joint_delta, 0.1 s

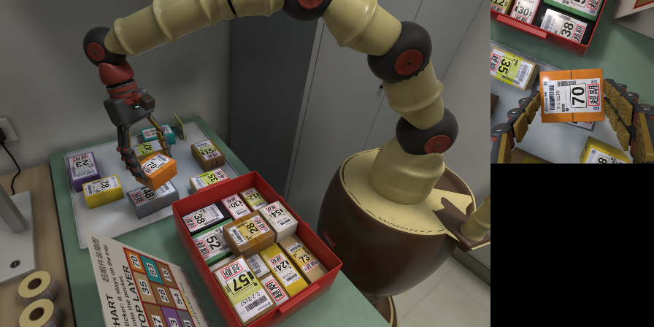R joints 21 37 15 61 9 80 29, 672 -206 190, -17 23 -96, 80 59 0, 83. Torso joints 157. Base. Camera 657 395 672, -28 -71 -65, -94 33 5

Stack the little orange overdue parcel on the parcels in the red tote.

R477483509520480502427494 B500500500
